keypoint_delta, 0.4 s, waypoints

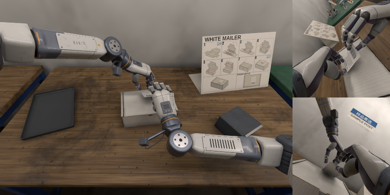R 24 392 412, -23 44 87, -13 -90 41, 23, tips 16 28 124, 21 66 125, 4 66 125, -13 66 121, -27 69 109. L -9 415 483, 9 99 5, -98 10 -18, 22, tips 15 -28 124, 21 -65 126, 4 -65 125, -13 -66 121, -27 -68 110. Base. Head 0 45. Camera 548, 0 71 71, 100 0 0

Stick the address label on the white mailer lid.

R502534483501504499500496502t500499500i500500500m500500500r500500500l500500500 L527521489496499501496501501t500501500i500499499m500500500r500500500l500499500 B500500500
